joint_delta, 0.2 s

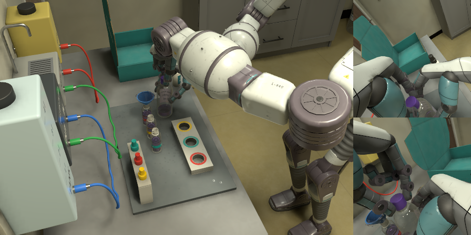R joints 32 34 -49 121 -28 -82 141, 650 -123 99, 76 34 -55, 42 -91 1, 46, tips 22 23 154, 30 90 155, 6 89 155. L joints 87 27 -81 96 82 -56 -20, 653 -118 167, 2 1 -100, -10 99 0, 6, tips 19 -40 152, 30 -78 155, 9 -55 79. Torso joints 517. Base. Camera 890 853 901, -20 -71 -67, -96 29 -2

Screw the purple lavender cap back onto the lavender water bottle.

R504529497507527545495485t502532492i500480495m501491498 L502461516413655411206494t511468488i500532486m500500499 B500500500
